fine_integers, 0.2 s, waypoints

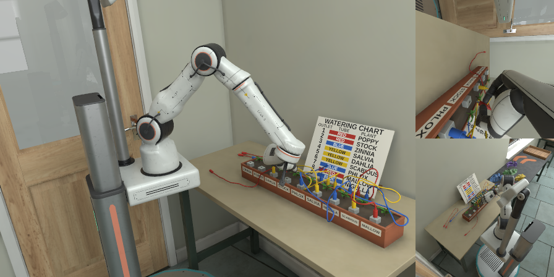R 545 -191 932, 73 28 -63, -35 94 1, 0, tips 27 51 155, 26 78 157, 9 64 89, -15 61 79, -32 60 72. Base. Camera -261 -1296 1558, 36 87 -33, 90 -41 -10
54490,-19066,93202,-3917,22209,2042,0,2748,5108,15471,2599,7824,15669,912,6434,8850,-1481,6129,7902,-3179,5983,7212,0,0,0

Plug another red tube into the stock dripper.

54465,-19072,93244,-3966,22264,1978,0,2909,6060,15023,2705,7224,15369,911,6434,8757,-1429,6179,7835,-3092,5980,7120,-5,5,2
